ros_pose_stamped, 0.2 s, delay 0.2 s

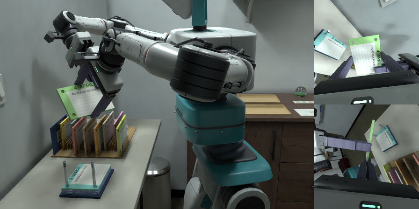R 400 10 270, -37 57 -74, 40 -62 -68, 5. L 432 66 249, 39 -62 -68, 37 -57 73, 104. Base. Camera 360 1019 505, -14 -95 -29, -99 15 -3
right_pose: {position: {x: 0.4004, y: 0.0098, z: 0.2705}, orientation: {x: -0.893, y: -0.265, z: 0.103, w: 0.348}}
right_gripper: {position: 0.0048}
left_pose: {position: {x: 0.4318, y: 0.0655, z: 0.2490}, orientation: {x: 0.880, y: 0.258, z: 0.111, w: 0.383}}
left_gripper: {position: 0.1042}
base: {forward: 0.0000, left: 0.0000, turn_left: 0.000}

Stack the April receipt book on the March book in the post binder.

right_pose: {position: {x: 0.4004, y: 0.0099, z: 0.2707}, orientation: {x: -0.893, y: -0.265, z: 0.103, w: 0.349}}
right_gripper: {position: 0.0258}
left_pose: {position: {x: 0.4318, y: 0.0655, z: 0.2491}, orientation: {x: 0.879, y: 0.259, z: 0.112, w: 0.383}}
left_gripper: {position: 0.1003}
base: {forward: -0.0001, left: 0.0000, turn_left: 0.000}
